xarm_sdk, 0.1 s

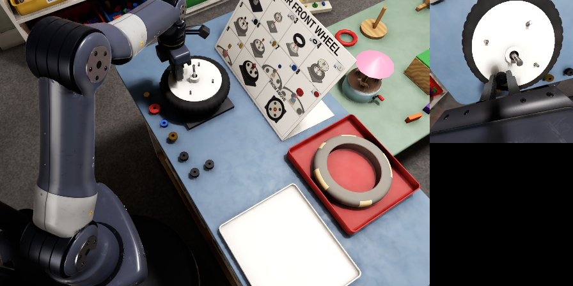R 479 333 102, -1 0 -100, -2 -100 0, 24. Base. Camera 249 -266 843, 24 41 -88, 86 -51 0
arm.set_servo_cartesian([478.6, 332.6, 102.0, 180.0, 0.5, -1.1])
arm.set_gripper_position(183)
base.move(0.0, 0.0, 0.0)

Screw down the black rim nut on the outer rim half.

arm.set_servo_cartesian([478.9, 332.1, 101.6, 179.9, 0.6, -8.3])
arm.set_gripper_position(1)
